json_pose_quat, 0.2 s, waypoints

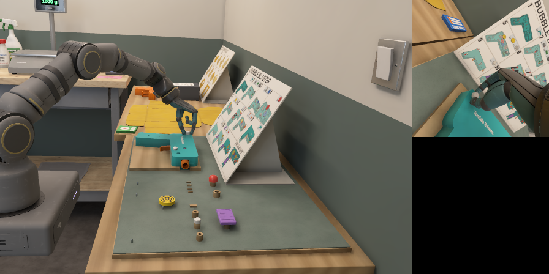R 482 415 66, 5 -17 -98, 100 3 5, 6, tips 13 26 105, 13 52 106, 6 38 54. Base. Camera 402 -820 442, 11 95 -30, 99 -10 5
{"arm": {"position": [0.482, 0.415, 0.066], "rotation": [0.079, 0.695, 0.713, -0.043], "gripper": 0.006, "thumb": [0.013, 0.026, 0.105], "index": [0.013, 0.052, 0.106], "middle": [0.006, 0.038, 0.054]}, "base": [0.000, 0.000, 0.000]}

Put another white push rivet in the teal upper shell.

{"arm": {"position": [0.485, 0.416, 0.071], "gripper": 0.013, "thumb": [0.013, 0.020, 0.105], "index": [0.012, 0.057, 0.105], "middle": [0.006, 0.038, 0.056]}}
